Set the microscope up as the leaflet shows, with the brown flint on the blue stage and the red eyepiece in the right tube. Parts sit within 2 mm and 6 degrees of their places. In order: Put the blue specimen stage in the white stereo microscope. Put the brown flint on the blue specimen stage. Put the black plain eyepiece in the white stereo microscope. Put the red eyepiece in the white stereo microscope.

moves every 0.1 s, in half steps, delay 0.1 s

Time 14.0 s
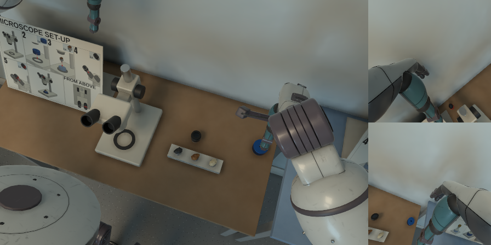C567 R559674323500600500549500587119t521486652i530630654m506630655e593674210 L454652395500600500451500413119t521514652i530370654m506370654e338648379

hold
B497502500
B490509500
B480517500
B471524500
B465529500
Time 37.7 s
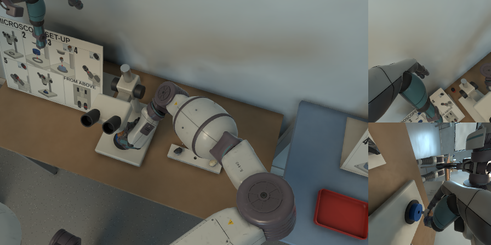C567 R449753345431567527466503406010t522536653i524577654m509556579e544668271 L423652383500600500452500413119t521514652i530370654m506370654e307648367

R499516503
R501510502
R500508500
R500510500
hold
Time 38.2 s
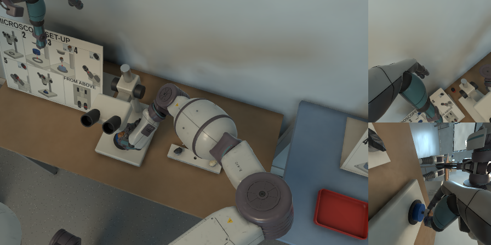C567 R449757346430566527466502406010t522536653i524577654m509556579e544671271 L423652383500600500452500413119t521514652i530370654m506370654e307648367

R500502500
hold
hold
R500508500
R500514500t501507499i501493499
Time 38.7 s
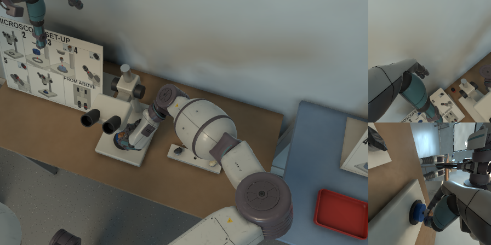C567 R449757346430566527466502406010t522536653i524577654m509556579e544671272 L423652383500600500452500413119t521514652i530370654m506370654e307648367

R500512500t500502500i500498500
Rt500499500i500500499
Ri500500499
Rt500499500i500501500
Ri500501500
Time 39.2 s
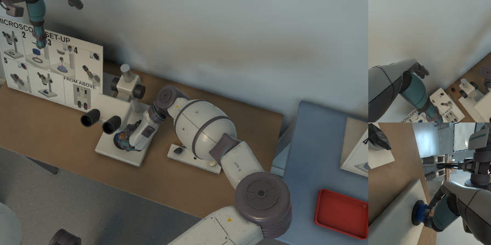C567 R449759346430566527466502406013t521534653i523579654m509556579e544672272 L423652383500600500452500413119t521514652i530370654m506370654e307648367

Rt500497500i499503500
Rt500494500i499508500m500499503
Rm500498508
Rm500498509
Ri500502500m500499509
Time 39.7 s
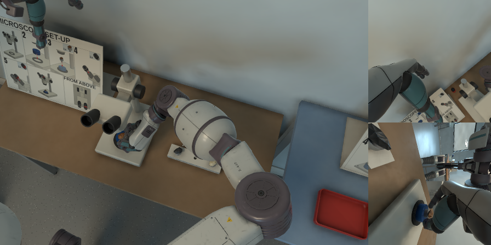C567 R449759346430566527466502406022t521528653i522587654m509554586e544672272 L423652383500600500452500413119t521514652i530370654m506370654e307648367

Rm500501506
R502498499t500499500i500502500m500500503
R513490495t500497500i499503500m500501502e503488492
R527478491e507480484
R546472490496504495500
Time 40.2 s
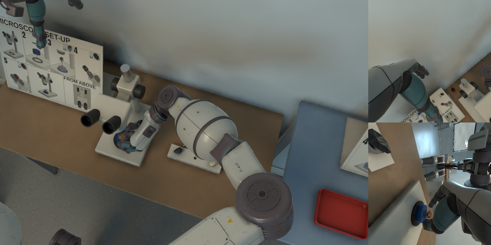C567 R451758345430566527466502406025t521527653i522590655m509554592e545671271 L423652383500600500452500413119t521514652i530370654m506370654e307648367

R565472491494506491500t500498500i500501500m500500501
R584482498494506490500t500495500i499504500
R595494505493506488500
R598500507492508486500i500503500e508480482
R598500507492508486500e504478483
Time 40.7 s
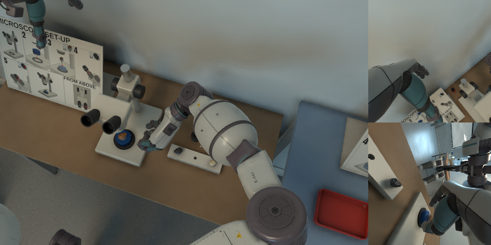C567 R475753344438574527460500408033t521521653i521594655m509554593e549664262 L423652383500600500452500413119t521514652i530370654m506370654e307647367

R596496508492508486500i500501500e502480488
R598496507491508484500
R598496507493508483500e507502486
R595500506494508485500e510516487
R585502508493506488500e506514493
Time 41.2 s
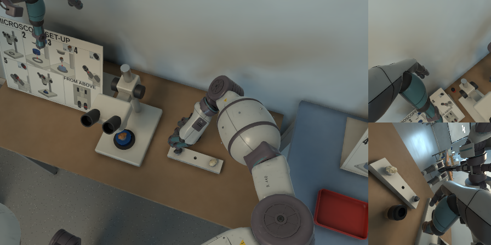C567 R502753346450583526453500412033t521521653i521595655m509554593e551663257 L423652383500600500452500413119t521514652i530370654m506370654e307647367

R572502507494506490500e500502500
R552502505496504491500
R536500503497502493500
R518500501
hold
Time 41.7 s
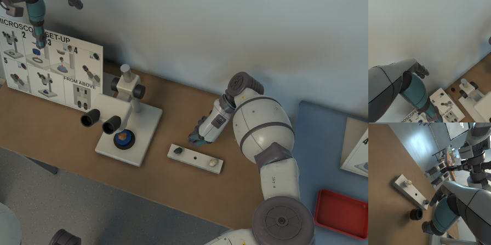C567 R515753347456586524450499413033t521521653i521595655m509554593e551664257 L423652383500600500452500413119t521514652i530370654m506370654e307647367

hold
hold
R498514501
R498530501
R498544501
R501548502t500502500i500498500
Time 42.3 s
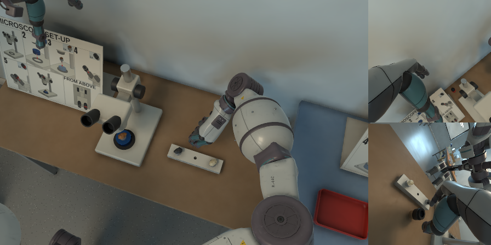C567 R515756347456587524450499413033t521521653i521595655m509554593e551665258 L423652383500600500452500413119t521514652i530370654m506370654e307647367

R500542500t500505500i500495500e499516507
R500532500t501505500m500500499e498508505
R500520500t500501500i500499500m499500500
R500510500t501500500i500499500
Rt500506499i501493499m500500499
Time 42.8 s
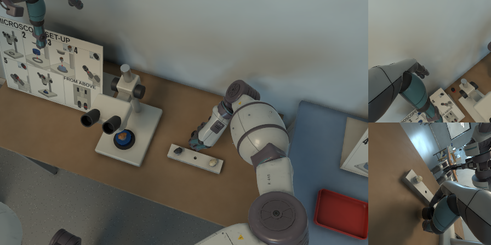C567 R514766347456587524450499413028t521525653i522591655m508554592e550670261 L423652383500600500452500413119t521514652i530370654m506370654e307648367

Rt500501500i500499500m500500501
Rt500502500i500498500m501500500
Rt501507499i501494499m500500498
Rt500502500i500498500m500500501
Rt499499501i500497501m500500501
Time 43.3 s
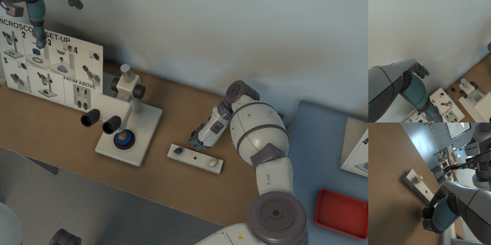C567 R514766347456587524450499413019t522530653i523586654m509554591e550670261 L423652383500600500452500413119t521514652i530370654m506370654e307648367

Rt500502500i500498500m500500501
Rt500511498i501489498m500500497
Rt501518496i502484496m500499496
Rm500500496
R500498500t501517496i502484496m500500496
R500482500m500500496
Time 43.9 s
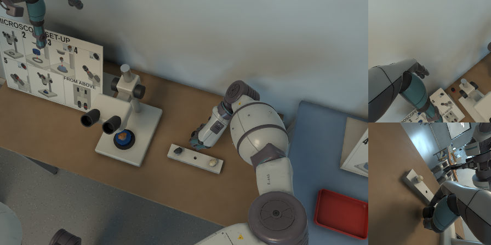C567 R514766347456587524450499413017t521531653i523584654m509554588e550670261 L423652383500600500452500413119t521514652i530370654m506370654e307648367

R500462500t502517496m500500496
R500438500m500500496
R500428500
R499450498m500500496e500474489
Re497486499
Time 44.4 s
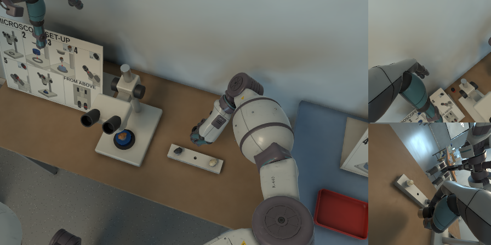C567 R515753347457587525450500413017t521531653i523584654m509554583e551665258 L423652383500600500452500413119t521514652i530370654m506370654e307648367

hold
Rm500502498
hold
hold
R490490491504500498500
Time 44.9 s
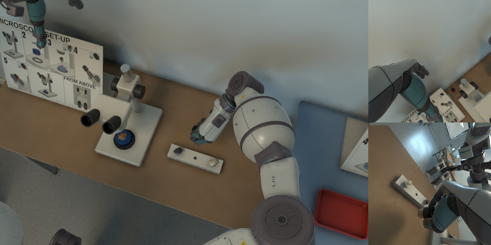C567 R514753347456587524450499413018t521531653i523584654m509556579e551663258 L423652383500600500452500413119t521514652i530370654m506370654e307648367

R478478483506500498500
R461462473511498495500
R444452463513496495500e517478441
R430442455515496494500e520482432
R425438453517496493500e515478436
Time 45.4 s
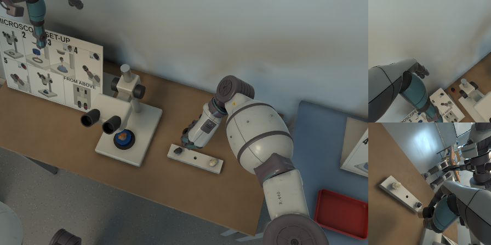C567 R502743339460586533452511413018t521531653i523584654m509556579e554658245 L423652383500600500452500413119t521514652i530370654m506370654e307648367

R425436453517496493500
R424438451517496493500e510486444
R426436450517496493500e510494446
R428438445515494494500e508494451
R430438444515494494500e508500456
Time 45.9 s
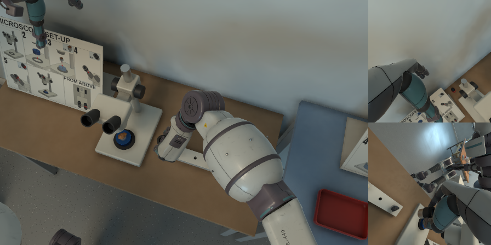C567 R482725327466582545457529414018t521531653i523584654m509556579e557653230 L423652383500600500452500413119t521514652i530370654m506370654e307648367

R428438445515496494500e506504463
R429438447515496494500e507506469
R428438450517494493500e502498480
R424438456517494495500e500496494
R418438464517494495500e497496514
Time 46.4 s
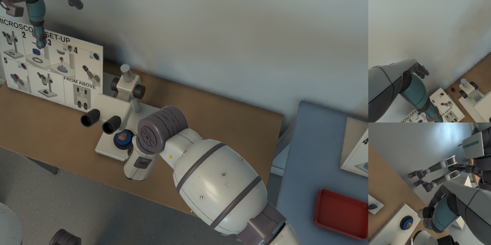C567 R465710314470577556462544418018t521531653i523584654m509556579e558653223 L423652383500600500452500413119t521514652i530370654m506370654e307648367

R416440478519494492500e493486535
R413442494520494492500e481468555
R414444518520494492500e476470579
R419450535519494494500
R433462547517494495500
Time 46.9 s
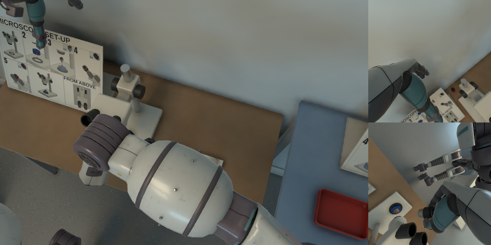C567 R440692314473568569471562427018t521531653i523584654m509556579e552644240 L423652383500600500452500413119t521514652i530370654m506370654e307648367

R449470551516496496500
R466480544512496497500e477492555
R481486532510498498500e487516547
R492494518
R499498507
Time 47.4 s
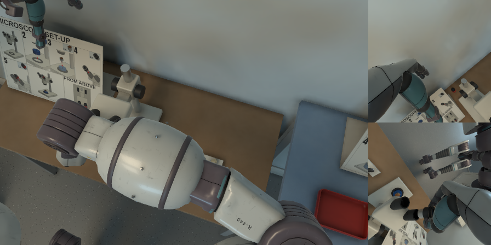C567 R432687324474562574475570433018t521531653i523584654m509556579e546642252 L423652383500600500452500413119t521514652i530370654m506370654e307648367

hold
hold
R502508506499500498500
R505516511
R505516511
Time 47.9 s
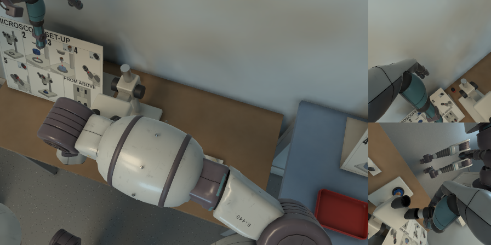C567 R432689326474562574476570433018t521531653i523584654m509556579e546643254 L423652383500600500452500413119t521514652i530370654m506370654e307648367

R504510509500502500500
R503508507
R503506507
R502504506
hold
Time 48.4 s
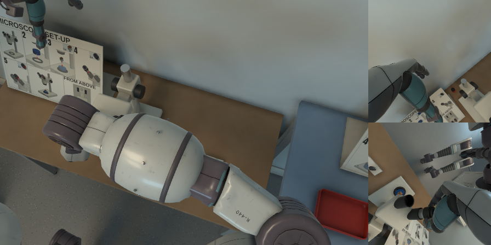C567 R433691328475562574475570433018t521531653i523584654m509556579e546644255 L423652383500600500452500413119t521514652i530370654m506370654e307648367

hold
hold
R502506504
R504512509
R505514513
R505512513t502513497i502488497
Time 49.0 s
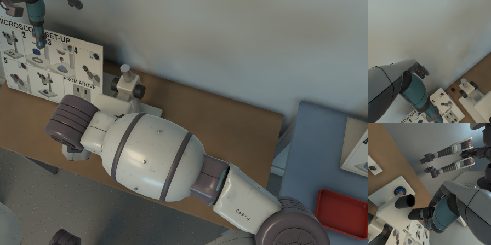C567 R433692329475562574475570433018t521531653i523584654m509556579e547646256 L423652383500600500452500413119t521514652i530370654m506370654e307648367

R503508507t501504499i501496499
Rt500499500i500501500
hold
Rt500499500
Ri500501500
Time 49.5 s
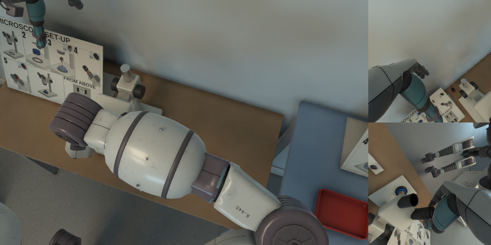C567 R434694331475562574475570433021t521529653i523586655m509556579e547647256 L423652383500600500452500413119t521514652i530370654m506370654e307648367

Rt500497500i499503500
Rt500497500i499504500
Ri500502500
Ri500501500m500499506
R499498498t500499500i500502500m500498509
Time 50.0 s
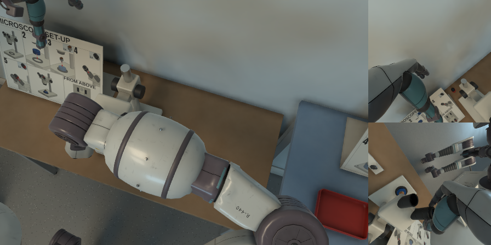C567 R434694331475562574475570433026t521526653i522589655m509556579e547647256 L423652383500600500452500413119t521514652i530370654m506370654e307648367

R505488487t500495500i499505500m500498509
R508476473i499505500m500500507
R503472471493506505500m500500505
R494476479487514510500t500498500i500502500
R481482497486520512500m500500502e491482506
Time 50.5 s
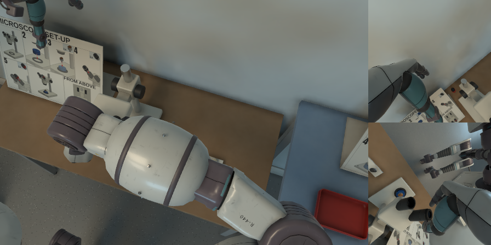C567 R435690326475563574473569433032t521522653i521594655m509554591e548645253 L423652383500600500452500413119t521514652i530370654m506370654e307648367

R468486511488522513500
R459490527488526513500
R461494542489530515500
R467498561491532515500
R475504575493534514500
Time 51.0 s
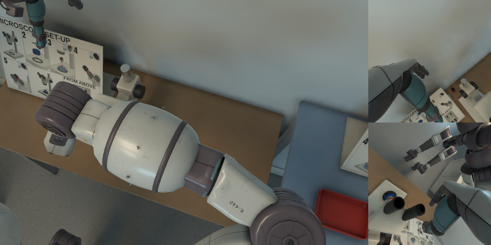C567 R427686330484569571449556434033t521521653i521595655m509554592e543640260 L423652383500600500452500413119t521514652i530370654m506370654e307648367

R490508591495534513500e473490539
R504512600496534512500
R519514605498534512500
R529518603497534510500
R540522603497532510500
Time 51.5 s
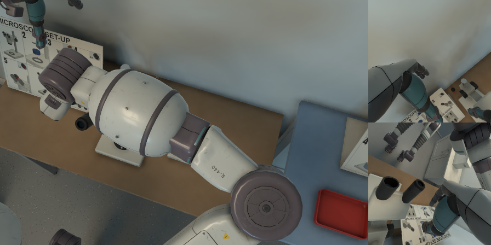C567 R426689355498572569425545451033t521521653i521595655m509554592e535639271 L423652383500600500452500413119t521514652i530370654m506370654e307648367

R545524600497528510500e491520525
R551528598497526508500e492518523
R554530595497526508500e493524525
R557534591495526509500e496532523
R560538588496526510500e495532524
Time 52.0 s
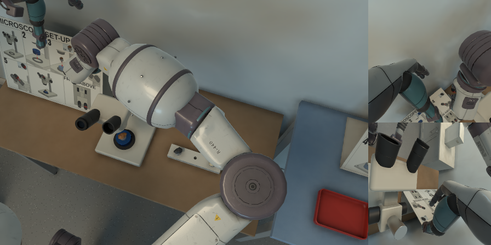C567 R438696381510576564411536471033t521521653i521595655m509554592e532645279 L423652383500600500452500413119t521514652i530370654m506370654e307648367

R560548584496524510500
R559556580494522511500
R553570571490522513500
R545582562488520513500
R532594545489516515500
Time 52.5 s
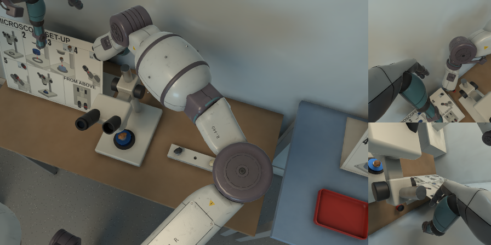C567 R453710403514583554403524490033t521521653i521595655m509554592e530656287 L423652383500600500452500413119t521514652i530370654m506370654e307648367

R518604529489512515500
R503610514487508516500
R491608504490504517500e497572514
R486596497491500515500
R484582493492498512500
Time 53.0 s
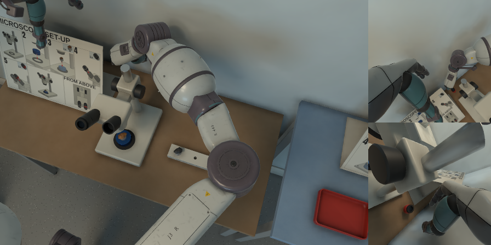C567 R456740409505591541400507497033t521521653i521595655m509554592e529679293 L423652383500600500452500413119t521514652i530370654m506370654e307648367

R486562493493498509500
R491542495496500506500
R495520498
hold
hold
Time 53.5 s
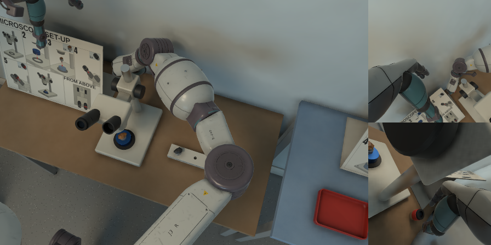C567 R453753408499593537400500496033t521521653i521595655m509554592e528686294 L423652383500600500452500413119t521514652i530370654m506370654e307648367

hold
R500516500
R497532499
R497544499
R498546501t500502500i500498500
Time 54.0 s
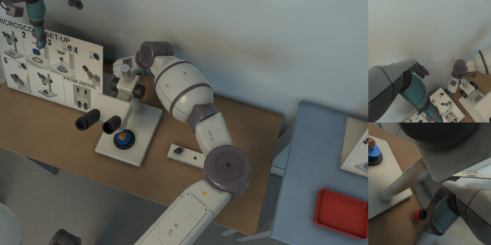C567 R452758408499593537400500496033t521521653i521595655m509554592e527690294 L423652383500600500452500413119t521514652i530370654m506370654e307648367

R501542502t500504500i500495500
R500534500t501504500
R500520500t500500501i500499500
R500510500t500499500i500499500
R500504500t501506499i501492499m500500499
